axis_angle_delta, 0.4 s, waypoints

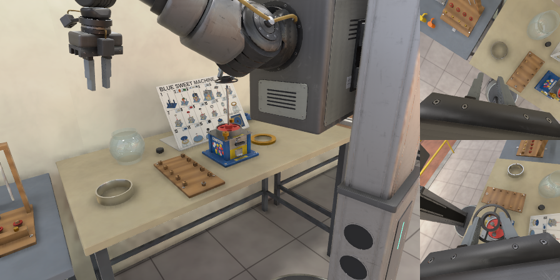R 459 -87 323, -22 63 -74, 94 34 0, 41. L 424 400 382, 19 9 -98, 18 -98 -5, 30. Base. Camera -277 669 497, 69 -62 -37, -68 -73 -7

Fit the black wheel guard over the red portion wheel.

right position: 0.0 -0.4 -13.5; rotation: 0.94 0.34 0.01 5.2; gripper: 3.1
left position: 0.0 0.0 0.0
base: 0.0 0.0 0.0
